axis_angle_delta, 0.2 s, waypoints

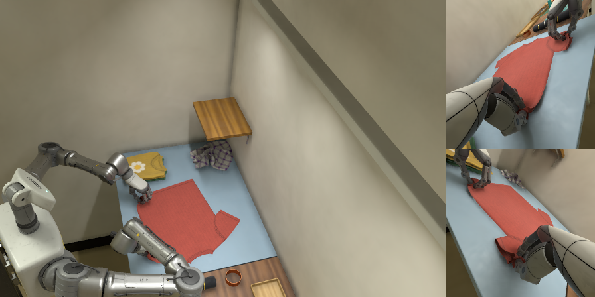R 435 -104 815, 0 0 -100, 100 7 0, 1, tips 19 49 127, 24 64 132, 6 68 133, -11 72 131. L 562 175 815, 0 0 -100, -58 82 0, 1, tips 19 -49 127, 24 -64 132, 6 -69 133, -11 -72 131. Base. Camera -38 -1057 2435, 49 55 -68, 79 -61 7

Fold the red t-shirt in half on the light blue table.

right position: 0.1 0.0 -0.1; gripper: 0.0; thumb: -0.1 0.9 -0.3; index: -0.1 -0.9 -0.2; middle: 0.0 -0.5 -0.1; ring: 0.0 -0.6 0.0
left position: 0.1 -0.2 0.0; gripper: 0.0; thumb: -0.1 -1.0 -0.3; index: -0.1 0.9 -0.2; middle: 0.0 0.6 -0.1; ring: 0.0 0.5 0.0
base: 0.0 0.0 0.0
